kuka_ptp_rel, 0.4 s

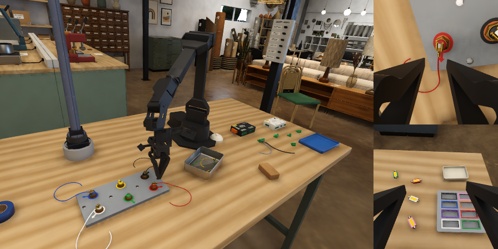R joints -23 -63 154 37 42 129, 283 -476 196, 82 9 -56, 16 -98 8, 66. L joints 57 2 124 -19 42 146, 292 192 56, 31 -7 -95, -92 23 -32, 24. Camera 754 -23 470, -76 49 -43, 50 86 8

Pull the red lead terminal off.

L: PTP_REL {A1 0.05, A2 0.47, A3 0.00, A4 -0.30, A5 -0.93, A6 0.37}
